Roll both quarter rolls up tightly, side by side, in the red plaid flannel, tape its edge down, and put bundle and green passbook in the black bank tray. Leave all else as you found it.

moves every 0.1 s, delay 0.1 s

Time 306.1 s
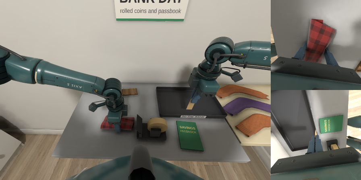C543 R560589327500600500495500400001e616524280 L481622320501600500506500600063e413535308

L500498500
L500490500
L500480499
L500475499
L500476498500500501460
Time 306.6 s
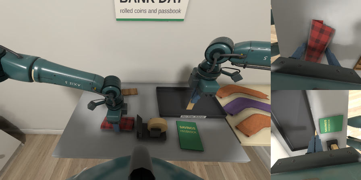C543 R560590327500600500495500400001e616524280 L481617319501600500506500600068e412533307

L500485498500500501460
L500495497500500500460
L499501496499500500460
L499501496500500500460
L500501496500500500500
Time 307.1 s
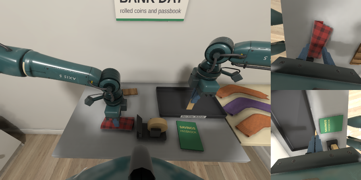C543 R560590327500600500495500400001e616524280 L481611318500600500506500600039e411529306

L500501496
L500501495
L500501496
L500500497
hold
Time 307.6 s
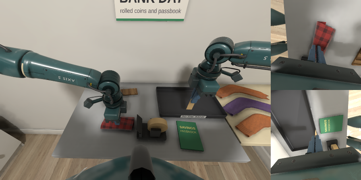C543 R560590327500600500495500400001e616524280 L481611316500600500506500600006e411529306

hold
hold
L500505503
L500511506
L500513504
L500511503
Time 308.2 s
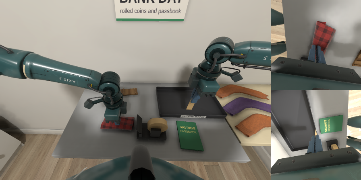C543 R560590327500600500495500400001e616524280 L481614317500600500506500600006e411531306

L501506511e504501502
L502503520e507501503
L502503525e506503503
L502503525e506504503
L502503525e507503503
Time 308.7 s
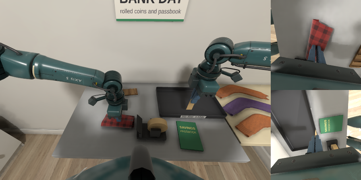C543 R560590327500600500495500400001e616524280 L481616324500600500506500600006e413532308

L502502526
L502502526
L501501524
L501494514
L500485502
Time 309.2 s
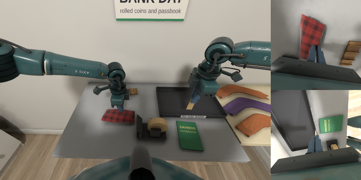C543 R560590327500600500495500400001e616524280 L482616338500600500506500600006e418533309

L499485481
L497492467
L498498473
hold
hold
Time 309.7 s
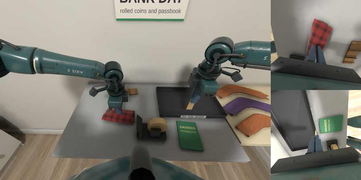C543 R560589327500600500495500400001e616524280 L481611329500600500506500600006e414530307

hold
L500506500
L500511500
L500513500
L500512502
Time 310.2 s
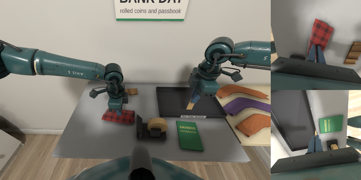C543 R560589327500600500495500400001e616524280 L481613328500600500506500600006e414531308

L501508509
L501503518
L501503523
L501503524e508501503
L501503523
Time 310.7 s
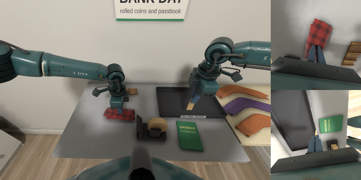C543 R560590327500600500495500400001e616524280 L482616335500600500506500600006e416534309

L502503523
L501503523
L501502522
L501496514
L500489505
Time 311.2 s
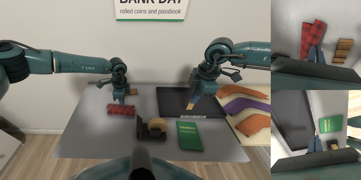C543 R560590327500600500495500400001e616524280 L482616346500600500506500600006e421535311

L500483500
L500483499
L500490499
L500496500
hold
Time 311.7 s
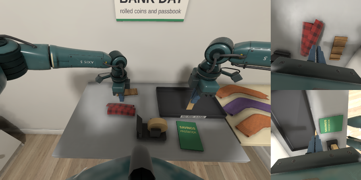C543 R560590327500600500495500400001e616524280 L483610347500600500506500600006e421532310

hold
R477501507 L485486498
R455502515 L467474496
R442502518 L452476495500500499500
R443502518 L446488494e458491478
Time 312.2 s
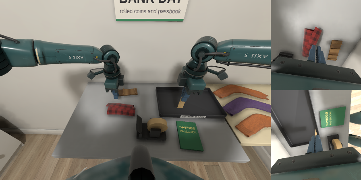C543 R548590331500600500495500400001e610524286 L474603346500600500506500600006e415529308

R444503518 L444493494
R443503519e450499528 L443493494
R443503518501501501500 L442493494
R444502518 L442493494
R445502518 L443493495
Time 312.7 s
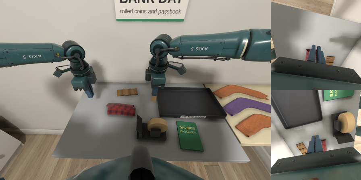C543 R519592341500600500494500400001e585524302 L444599343500600500506500600006e393527294

R444503519500500500500 L443493494
R444505518 L443493495
R446508516 L447494495e479502470
R455514512 L466496497
R467519508
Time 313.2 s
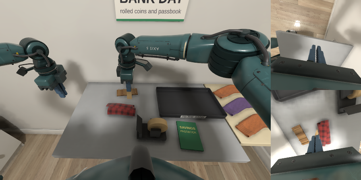C543 R490594350500600499494499400001e555529309 L416595340500600500506500600006e378529277

R483515504 L500500500
L501500500
hold
L500500500501500500500
hold
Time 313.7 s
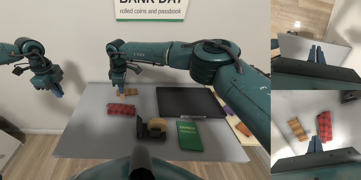C543 R484599351500600500494500400001e544534308 L414595340500600499506501600006e377529276

hold
R499508497
R498515493
R498514489501500500500
R499505487503500500500
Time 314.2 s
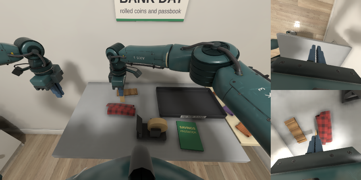C544 R483603349500600500494500400001e544535308 L414595340500600500506500600006e377529275

R499502485507500500500
R499503483509500500500
R499506482511500499500e508484499
R499507483512500499500
R499510484512500499500
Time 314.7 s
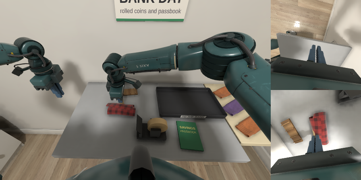C544 R483605341501599515494515401001e549531308 L414595340500600500506500600006e377529275

R499512485512500500500
R499515488513500500500
R499516491513500500500
R499517494511500499500
R500516497508500499500
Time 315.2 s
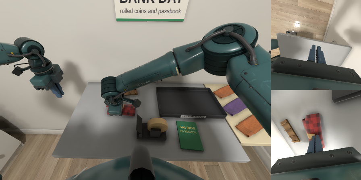C543 R482612335502593537494537407001e548527308 L414595340500600500506500600006e377529275

R500510499
hold
R500505501
hold
hold
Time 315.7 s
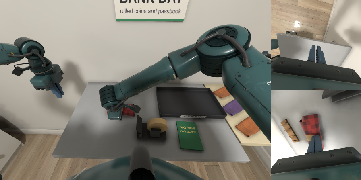C543 R482615334503590542494543410001e545527307 L414595340500600500506500600006e377529275

R501505497496500500500
R500506493493500501526
R500506491491500501500
R500505491491500500524
R500503495494500500500
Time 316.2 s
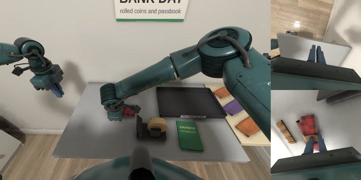C543 R482616331502594533493533406025e546529308 L414595340500600500506500600006e377529275

hold
hold
R501501500498500500500
R501496499494500500500
R501491499490500500500
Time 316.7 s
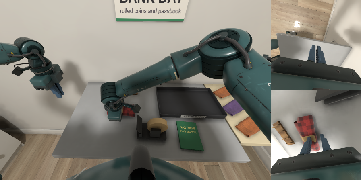C543 R482615330502596529493529404031e548529308 L414595340500600500506500600006e377529275

R500486499488500501500
R500486498488500501500
R500491499
R500497500497500500500
hold
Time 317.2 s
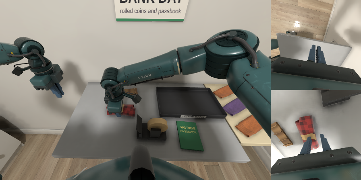C543 R482610329501599514493514401031e550530308 L414595340500600500506500600006e377529275

hold
R501500512495500500485
R502501523491500500500
R502505526490500500500
R501509520492500500500
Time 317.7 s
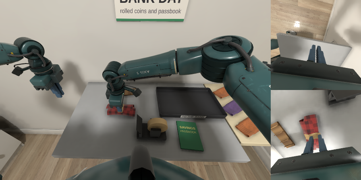C544 R482610335501600505493505400016e550533308 L414595340500600500506500600006e377529275

R500512511
R500513504
R500508500
R501504499500500500500
R500500500
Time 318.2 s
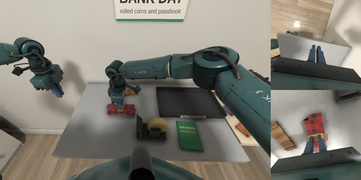C543 R482614340500600500493500400016e547538309 L414595340500600500506500600006e377529276

R500495500499500500540
R500494500500500500540
R501495500500500500540
R500498500500500500540
R500498500500500500534
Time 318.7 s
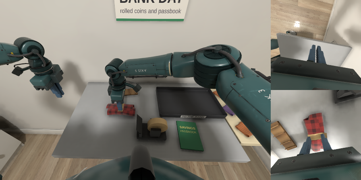C543 R483612340500600500493500400038e547537309 L414595340500600500506500600006e377529275

R500498500
R500499500
R500508500
R500517500
R500522499
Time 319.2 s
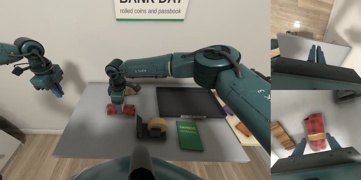C543 R483614340500600500493500400068e547538309 L414595340500600500506500600006e377529275

R500520500
R500513500
hold
hold
R500500500500500500475
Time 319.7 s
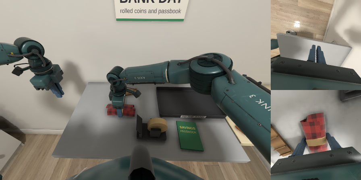C543 R483621340500600500493500400068e546542308 L414595340500600500506500600006e377529275

hold
R500500500
hold
hold
hold
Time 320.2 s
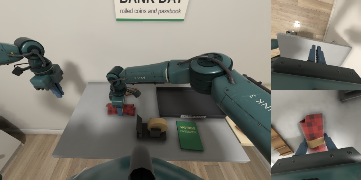C543 R483620340500600500493500400052e546542308 L414595340500600500506500600006e377529275

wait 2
R500491500
R501480500
R505466501
R514460502
R534469504
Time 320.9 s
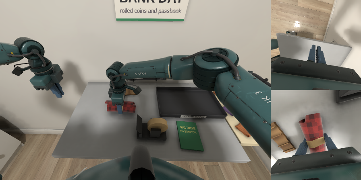C544 R483614339500600500493500400052e548538308 L414595340500600500506500600006e377529275

R552484506
R563495507e555488496
R565498507500499500500e555491492
R564499506e552494489
R564499507e549496486
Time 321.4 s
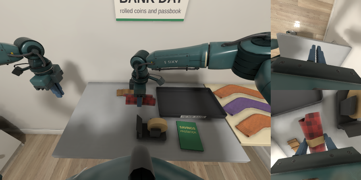C544 R509605342500600500494500400052e572530307 L414595340500600500506500600006e377529275

R564499507e547498483
R564499507e544500481
R565499507e541499479
R564498507
R564498507
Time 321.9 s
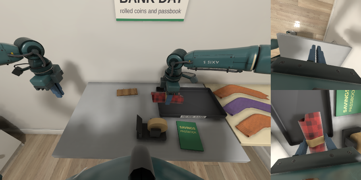C544 R542606346500600500494500400052e596530298 L414595340500600500506500600006e377529275

R564499507500499499500
R564499507
R563500506
R557505505
R548514504e511507490
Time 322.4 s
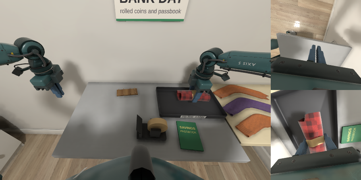C544 R576606349500600500495500400052e612532286 L414595340500600500506500600006e377529275

R529525503e503509498
R511531501
R500526500
R499517500500500500520
R499507500
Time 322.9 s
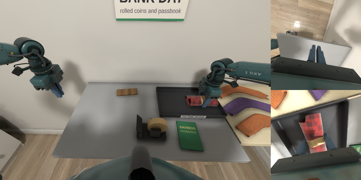C544 R589618350500600500495500400052e614537285 L414595340500600500506500600006e377529275

hold
hold
hold
hold
hold
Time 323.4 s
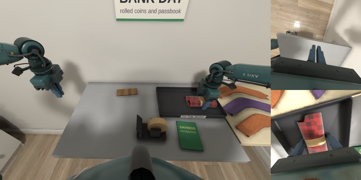C543 R589620351500600500495500400072e614538285 L414595340500600500506500600006e377529275

hold
hold
hold
hold
hold
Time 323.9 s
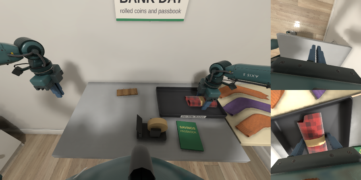C543 R589620351500600501495501400072e614538285 L414595340500600500506500600006e377529275

hold
hold
hold
hold
hold
